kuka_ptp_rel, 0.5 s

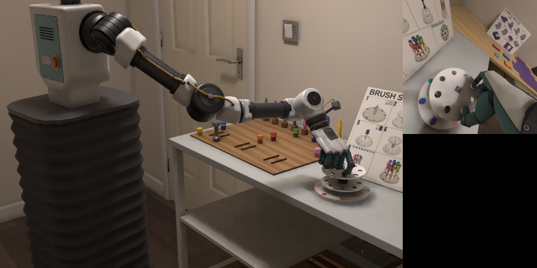R joints 31 41 46 0 -75 81, 407 -700 77, 3 3 -100, -19 -98 -3, 32, tips 16 16 112, 15 81 112, 6 45 63, -10 43 56, -22 42 51. Torso joints 402. Base. Camera -869 -1440 691, 66 68 -32, 71 -71 -3

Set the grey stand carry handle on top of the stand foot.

PTP_REL {A1 -0.78, A2 1.32, A3 3.87, A4 1.43, A5 -3.29, A6 -0.43}
GRIP(35.2)
SET_thumb({thumb_x -0.1, thumb_y -2.8, thumb_z -0.2})
SET_index({index_x -0.1, index_y 0.7, index_z 1.0})
SET_middle({middle_x 0.0, middle_y -0.2, middle_z 8.6})
SET_ring({ring_x 0.2, ring_y -2.0, ring_z 5.7})
SET_little({little_x -0.2, little_y -1.4, little_z 4.0})
